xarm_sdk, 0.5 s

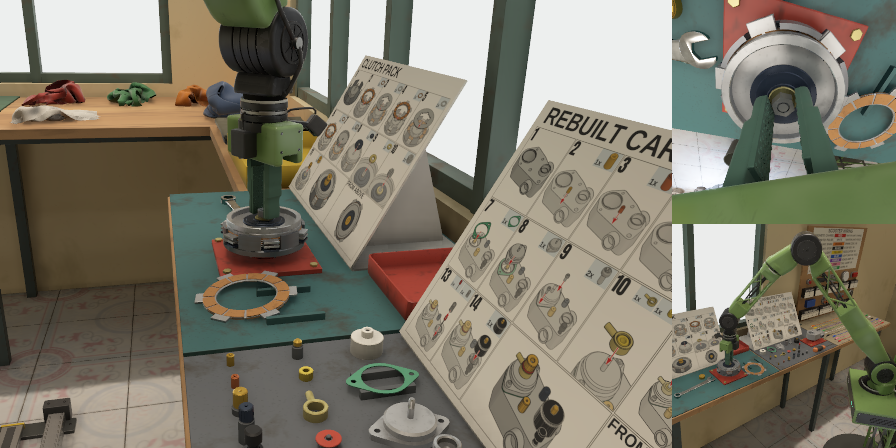R 808 80 870, 0 0 -100, -18 -98 0, 22. Base. Camera 185 -480 1154, 77 54 -33, 58 -81 4
arm.set_servo_cartesian([808.3, 80.3, 870.4, -179.9, 0.0, -10.5])
arm.set_gripper_position(179)
base.move(0.0, 0.0, 0.0)

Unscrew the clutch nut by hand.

arm.set_servo_cartesian([808.4, 80.2, 870.2, -180.0, 0.0, -16.5])
arm.set_gripper_position(203)
base.move(0.0, 0.1, 0.0)
